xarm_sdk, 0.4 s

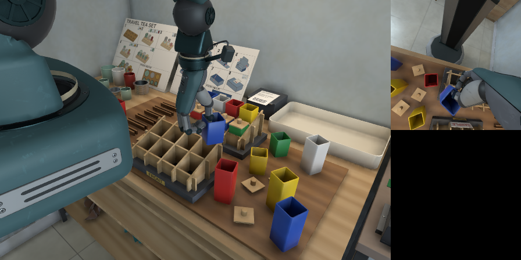R 419 64 190, 59 -20 -78, -73 28 -63, 0, tips 19 57 117, 24 66 100, 3 69 106. Base. Camera 19 -326 498, 57 64 -51, 75 -67 0
arm.set_servo_cartesian([419.2, 64.0, 189.5, -141.3, 1.2, -110.4])
arm.set_gripper_position(0)
arm.move_thumb(18.8, 56.9, 117.3)
arm.move_index(23.5, 66.0, 100.5)
arm.move_middle(3.3, 68.8, 106.2)
base.move(0.0, 0.0, 0.0)

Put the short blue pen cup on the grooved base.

arm.set_servo_cartesian([369.1, 129.2, 167.0, -140.5, 0.6, -82.3])
arm.move_thumb(19.8, 64.7, 112.7)
arm.move_index(23.4, 64.4, 100.6)
arm.move_middle(3.4, 67.2, 106.3)
